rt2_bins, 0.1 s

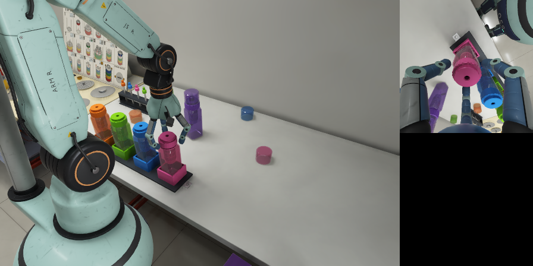R 235 -19 163, 0 1 -100, -38 92 1, 66, tips 0 -41 146, 35 20 146, -36 20 146. Base. Camera -244 -507 671, 64 49 -59, 58 -81 -5

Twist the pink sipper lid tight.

0 129 128 128 128 127 173 136 128 128 128 128 128 128 128 128 128 128 128 128
